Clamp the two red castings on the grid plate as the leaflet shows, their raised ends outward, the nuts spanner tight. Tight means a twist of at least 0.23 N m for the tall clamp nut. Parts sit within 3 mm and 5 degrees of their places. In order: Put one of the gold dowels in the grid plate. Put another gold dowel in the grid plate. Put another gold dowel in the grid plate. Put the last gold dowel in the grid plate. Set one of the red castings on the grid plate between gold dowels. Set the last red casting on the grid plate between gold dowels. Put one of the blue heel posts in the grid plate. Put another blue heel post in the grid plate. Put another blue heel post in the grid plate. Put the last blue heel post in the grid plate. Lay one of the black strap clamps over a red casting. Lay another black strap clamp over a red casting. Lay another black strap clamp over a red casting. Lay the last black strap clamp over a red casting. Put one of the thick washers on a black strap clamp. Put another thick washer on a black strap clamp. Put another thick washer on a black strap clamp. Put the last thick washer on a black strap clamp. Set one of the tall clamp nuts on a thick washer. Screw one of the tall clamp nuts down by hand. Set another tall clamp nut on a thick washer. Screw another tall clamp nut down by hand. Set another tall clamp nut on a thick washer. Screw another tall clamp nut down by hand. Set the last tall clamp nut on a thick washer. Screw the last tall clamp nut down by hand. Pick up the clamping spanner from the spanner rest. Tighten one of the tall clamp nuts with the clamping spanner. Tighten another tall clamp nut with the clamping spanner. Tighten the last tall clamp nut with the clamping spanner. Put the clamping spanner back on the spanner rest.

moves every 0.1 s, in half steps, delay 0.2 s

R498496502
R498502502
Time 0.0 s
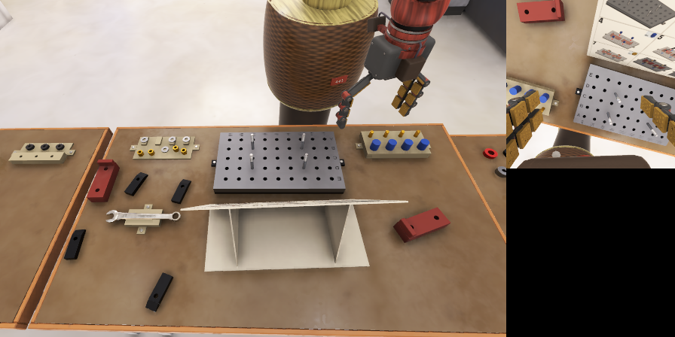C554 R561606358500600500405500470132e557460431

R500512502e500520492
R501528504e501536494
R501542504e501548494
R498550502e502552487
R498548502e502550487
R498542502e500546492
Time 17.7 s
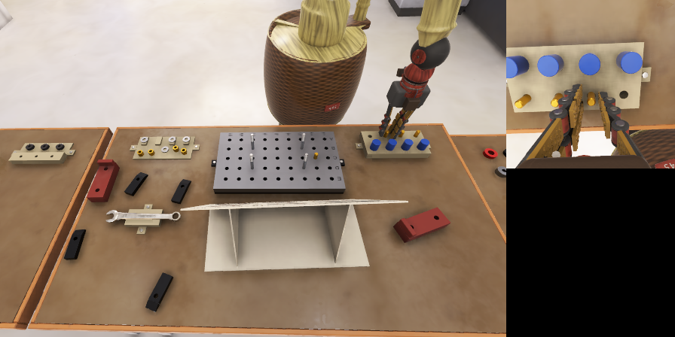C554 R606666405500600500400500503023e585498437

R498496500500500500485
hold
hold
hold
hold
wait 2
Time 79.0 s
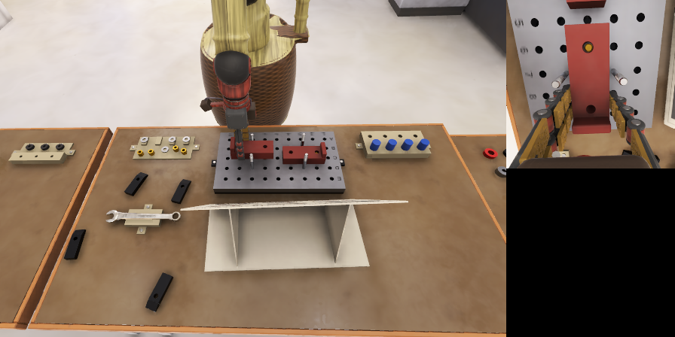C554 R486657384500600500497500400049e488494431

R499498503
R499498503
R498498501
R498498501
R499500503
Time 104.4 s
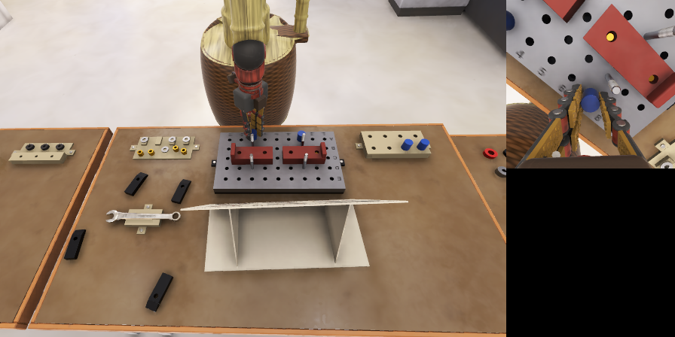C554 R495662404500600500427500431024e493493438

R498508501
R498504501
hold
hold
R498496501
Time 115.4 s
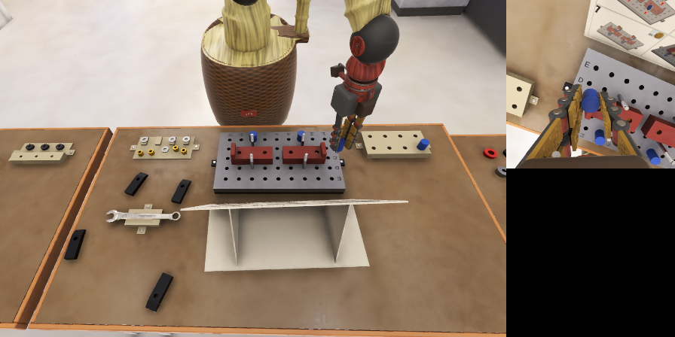C554 R551637369501600500408501462024e517492434

R426558476499520503500
R458574488
R484574496
R498558501
R499540503499500498500
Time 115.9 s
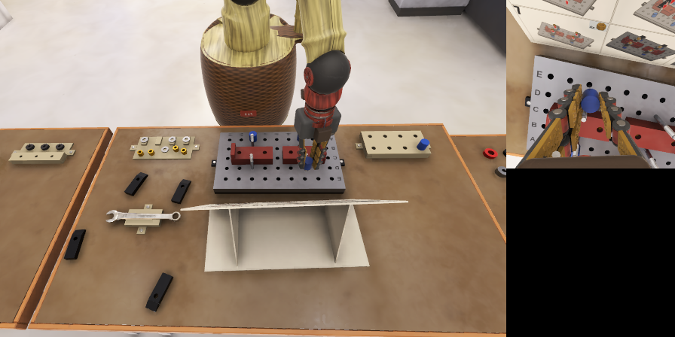C554 R533650362500600501403500477024e511496425

R499518503
hold
hold
hold
hold
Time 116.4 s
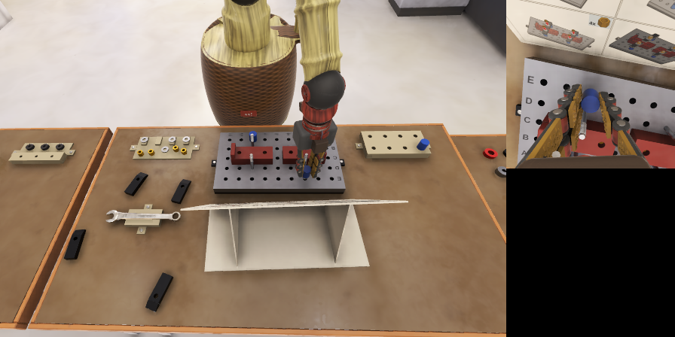C554 R533658362501600500403501477024e512502420

R499500503
R500504504
R501506506
R500504504
R499502503
R499504503
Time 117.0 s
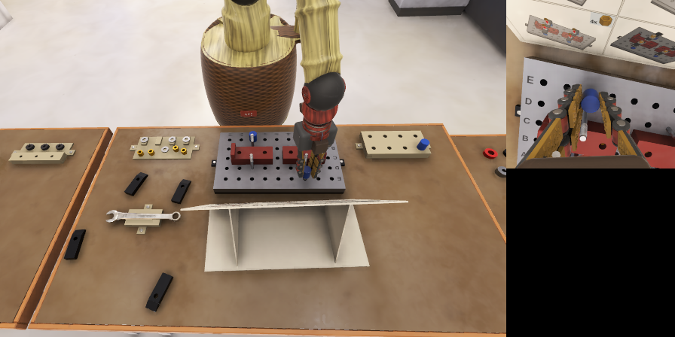C554 R534659362500600500403501477024e513503419

R497506502
R497508502
R498508501
R499508503
R499506503
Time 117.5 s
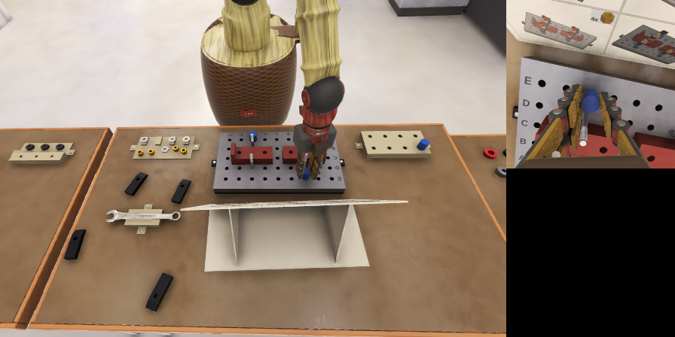C554 R534661363500600501403501477024e513504418

R498506501
R498506501
hold
hold
R498496501
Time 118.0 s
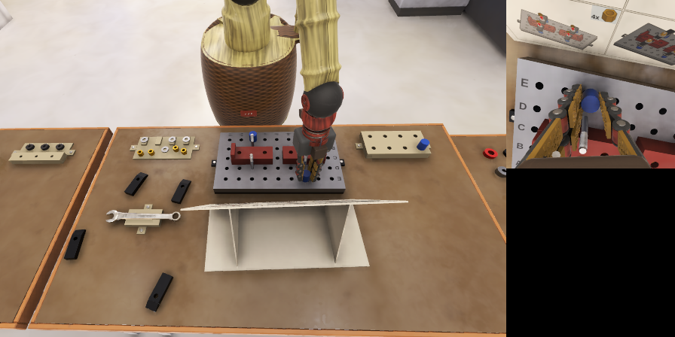C554 R534664363500600500403500477024e514506417

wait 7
R499496503500500500511
hold
hold
hold
hold
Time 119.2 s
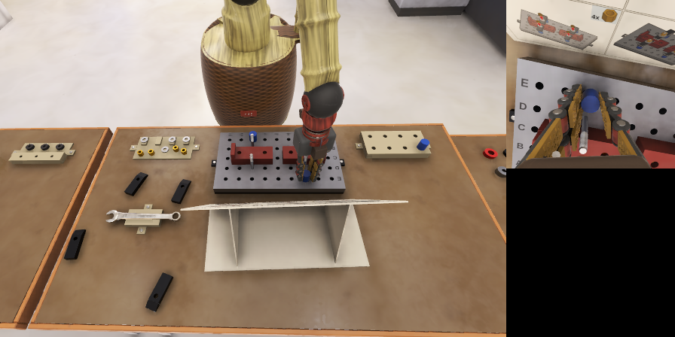C554 R534664363500600501403500477024e514506417

hold
R497494502
R497478502
R498454504
R502426503
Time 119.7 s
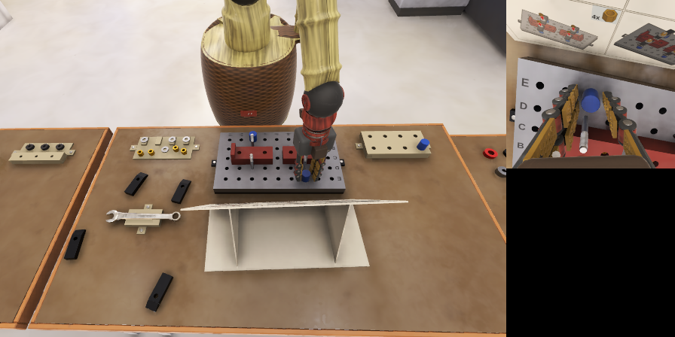C554 R534663363500600501403500477035e514506417

R511408507
R544418516
R577442524500500500500
R602472531
R609486531
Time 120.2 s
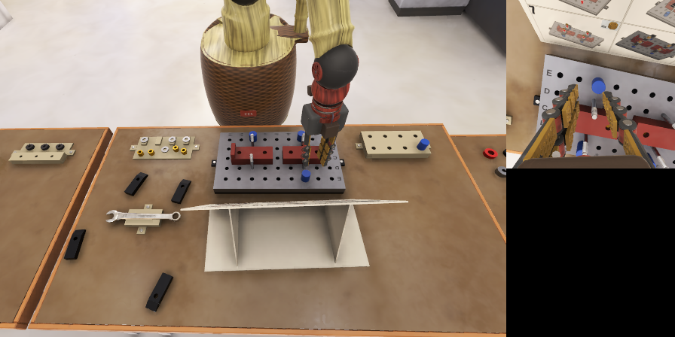C554 R537647364501600500403501477035e512496427

R610496533
R605496533
R606496535
R608496534
R608498534
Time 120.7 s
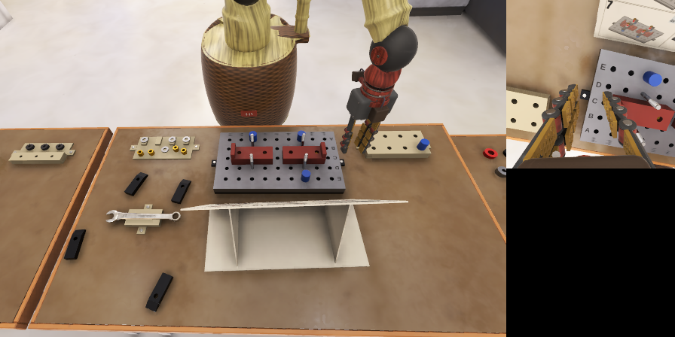C554 R567643372499600500403499477035e524496432

R607498532
R609498531
R608498534
R608496534
R605496533
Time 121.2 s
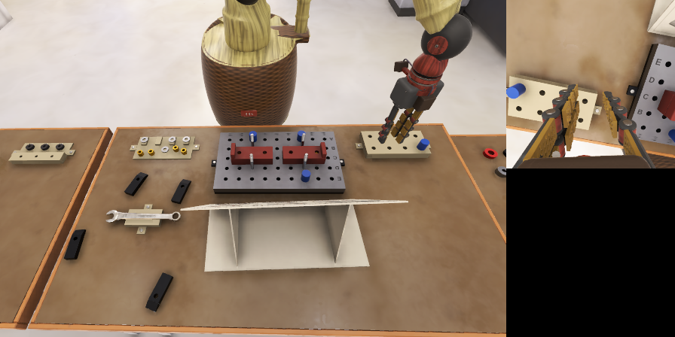C554 R595643381499600500403499477035e539500434

R604500532
R599506530
R583516528
R565524520
R538530513
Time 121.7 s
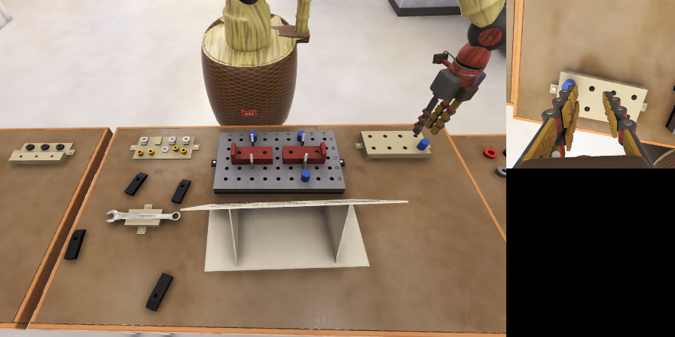C554 R620644388499600500403499477035e553508437

R516528507
R502516503
hold
hold
hold
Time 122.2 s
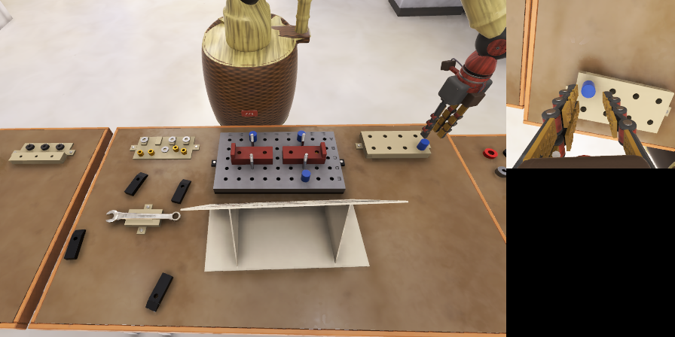C554 R630651391500600501403500477035e560514436

R499512505
R501526506
R500540507
R501542506
R499542505
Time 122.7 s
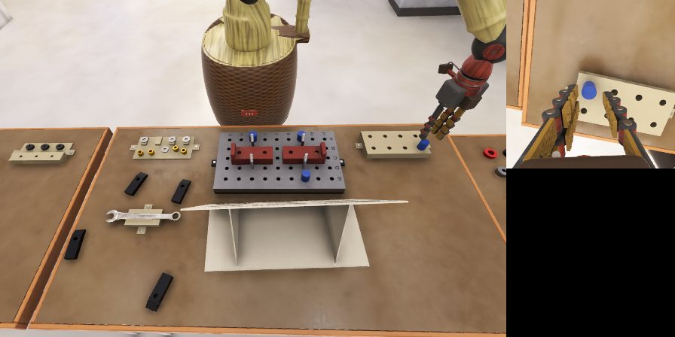C554 R630655391500600501403500477035e561516436

R499534503
R497524502
R498516504
R499506503
hold
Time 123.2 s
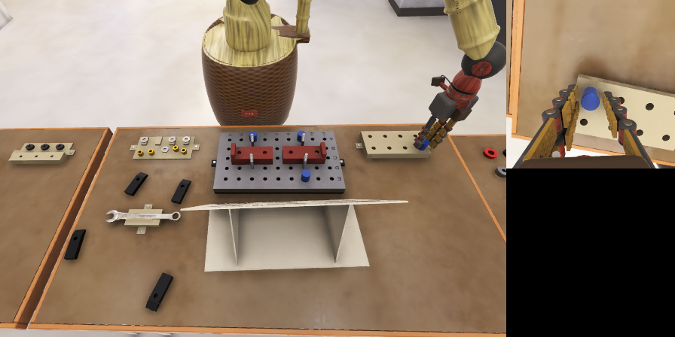C554 R630665392500600501403500477035e565522434

R498496501
hold
R497496502499500498484
hold
R497496502500500500500
hold
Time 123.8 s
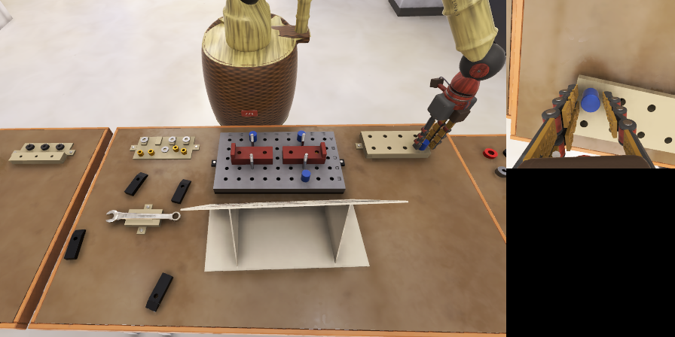C554 R630666392501600500403501477035e565523434

hold
R499496503
hold
hold
R498496501500500500494
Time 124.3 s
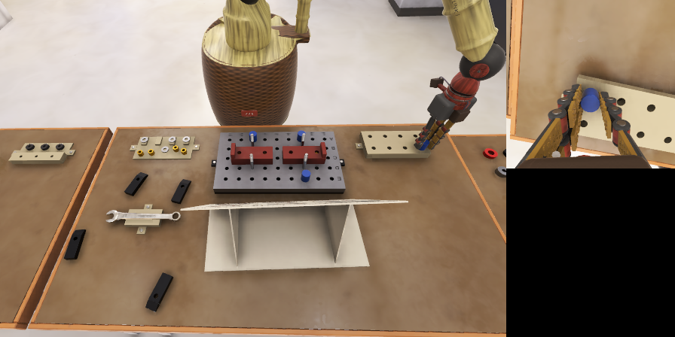C554 R630666392500600500403500477024e565523434

hold
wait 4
R497470502
R497442502
R491406501
R475392501
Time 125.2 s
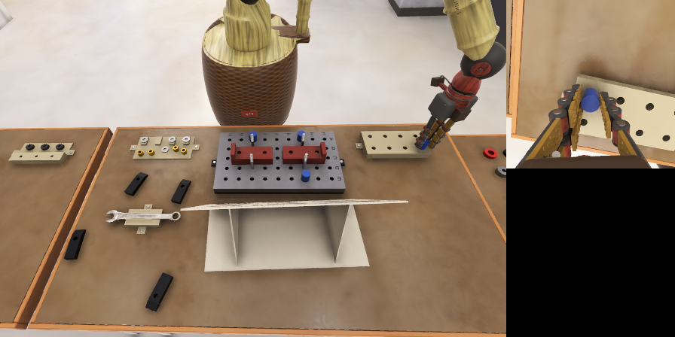C554 R630663392500600500403500477024e565522434

R453392495
R428410489
R405442484
R388468480
R381488479
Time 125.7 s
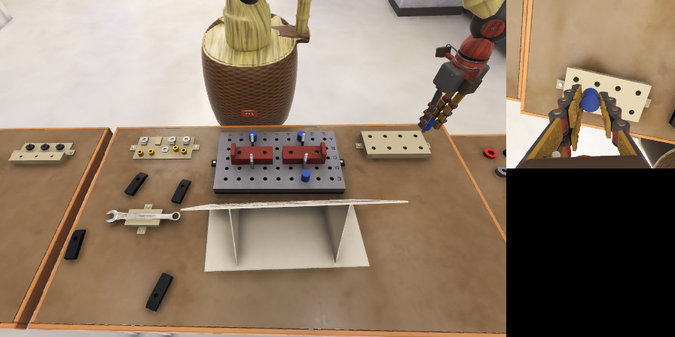C554 R620639390501600500403501477024e552506439

R381494479
R380498482
R379496480
R379496480
R381496479
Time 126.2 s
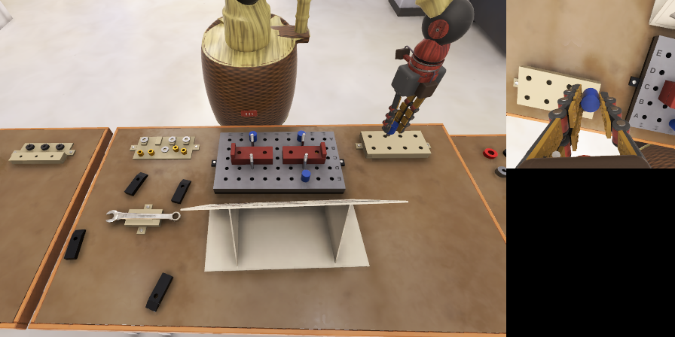C554 R590638384501600501403501477024e536496439

R381498479
R381498479
R379496480
R379496480
R381496479
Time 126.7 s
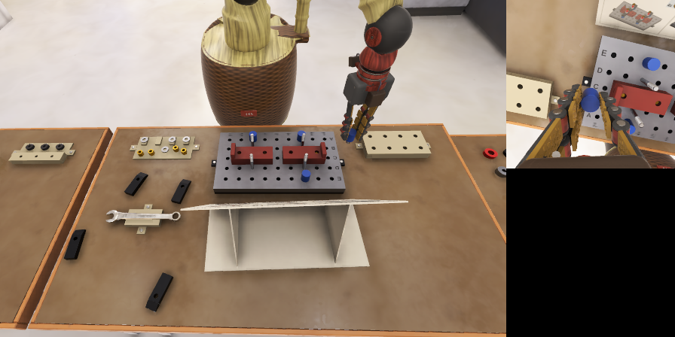C554 R560638378501600501403502477024e521491438

R381498479
R380496478
R378496479
R381496479
R381498479
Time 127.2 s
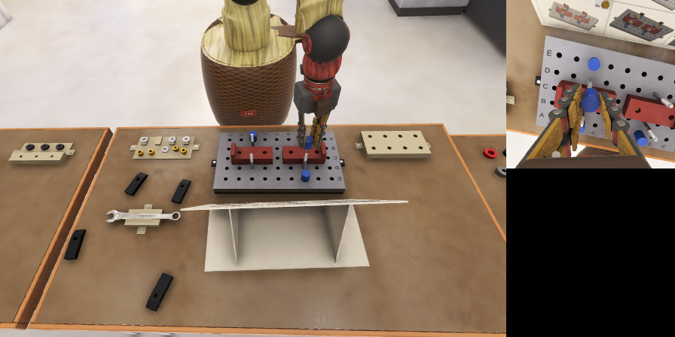C554 R530637372502600501403502477024e507488437

R381502479
R384510480
R401534481
R425558486
R458574492
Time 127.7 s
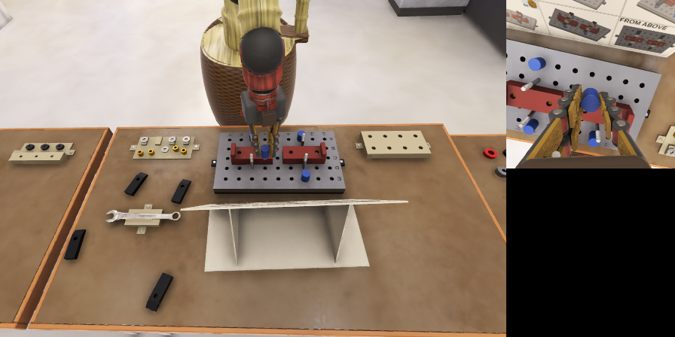C554 R501639366502600501403502477024e495489434

R485572497
R498558501
R500540504
R499518503
hold
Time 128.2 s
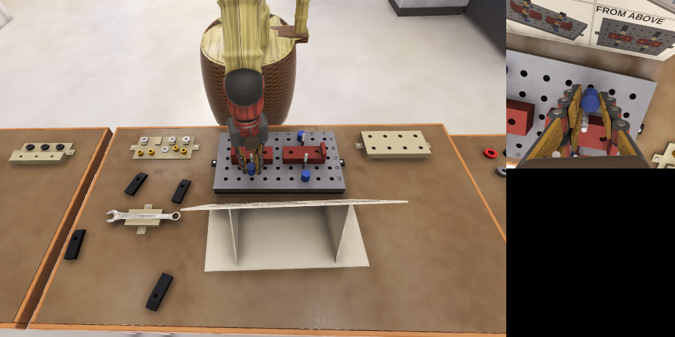C554 R494657364501600501403501477024e492498423

hold
R498498501
R497502499
R498506497
R499508498
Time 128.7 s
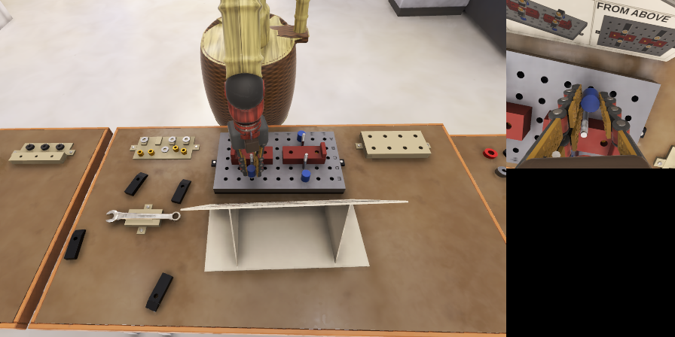C554 R494658364501600500403501477024e492499421

R498508501
R498506504
R497506502
R498508501
R498508501
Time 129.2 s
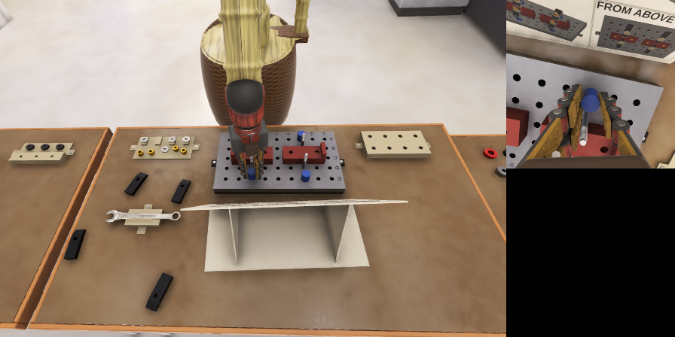C554 R493661364501600500403501477024e492501419

R498508501
R498508501
hold
R498500501
hold
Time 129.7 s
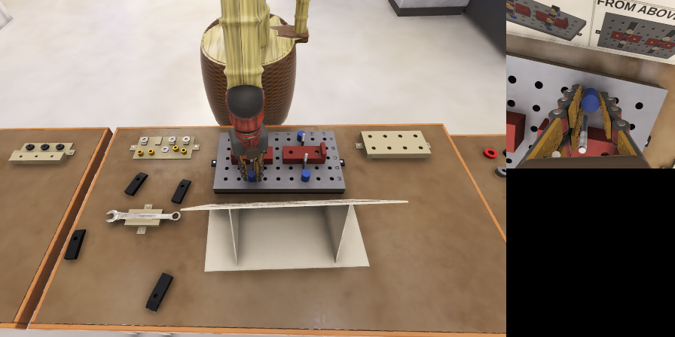C554 R493664364501600501403501477024e492503417

hold
R498496501
hold
hold
hold
hold
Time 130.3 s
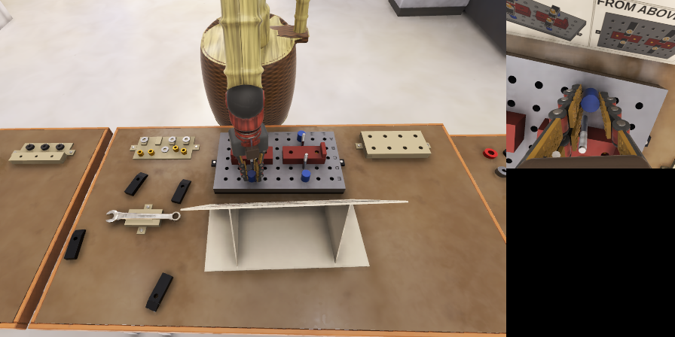C554 R493664364501600501403501477024e492503417

hold
hold
hold
R499496503500500500511
hold
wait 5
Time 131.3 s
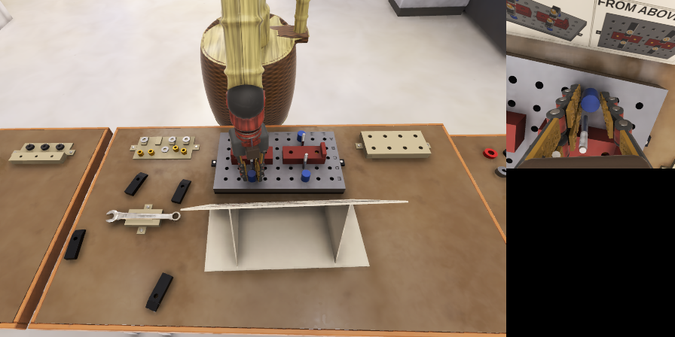C554 R494664364500600501403501477031e492503417

R497482502
R497460502500500500503
R494428501
R486408504500504500500
R456412500500510500500
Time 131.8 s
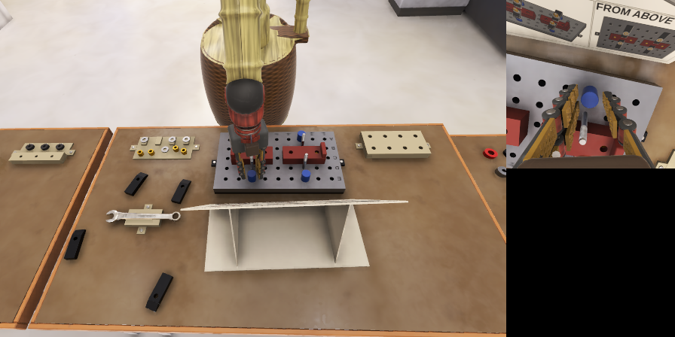C554 R493659364500600501403501477035e492501419

R421438495500518500500
R394468493502524499500
R383486490500526500500
R382496493501524502500
R383498494501524502500
